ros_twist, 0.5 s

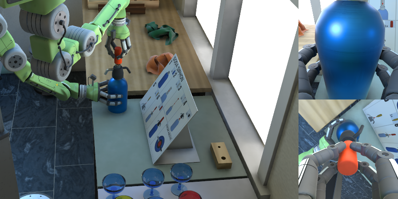R 546 -34 1032, 0 0 -100, 30 -96 0, 5, tips 19 -11 145, 18 11 145, -18 11 145, -18 -11 145. L 550 -37 827, 76 -64 -9, -64 -77 1, 82, tips 18 50 147, 18 -48 146, -18 -49 146, -18 49 146. Base. Camera -605 -1239 1997, 61 53 -58, 69 -73 5

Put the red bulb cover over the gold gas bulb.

right_twist: {linear: {x: -0.001, y: -0.001, z: -0.030}, angular: {x: 0.00, y: -0.01, z: 0.08}}
right_gripper: {position: 0.000}
right_thumb: {thumb_x: 0.000, thumb_y: 0.000, thumb_z: 0.000}
right_index: {index_x: 0.000, index_y: 0.000, index_z: 0.000}
right_middle: {middle_x: 0.000, middle_y: 0.000, middle_z: 0.000}
right_ring: {ring_x: 0.000, ring_y: 0.000, ring_z: 0.000}
left_twist: {linear: {x: 0.000, y: 0.000, z: 0.000}, angular: {x: 0.00, y: 0.00, z: 0.00}}
left_gripper: {position: 0.066}
left_thumb: {thumb_x: 0.000, thumb_y: 0.000, thumb_z: 0.000}
left_index: {index_x: 0.000, index_y: 0.000, index_z: 0.000}
left_middle: {middle_x: 0.000, middle_y: 0.000, middle_z: 0.000}
left_ring: {ring_x: 0.000, ring_y: 0.000, ring_z: 0.000}
cmd_vel: {linear: {x: 0.000, y: 0.000}, angular: {z: 0.000}}
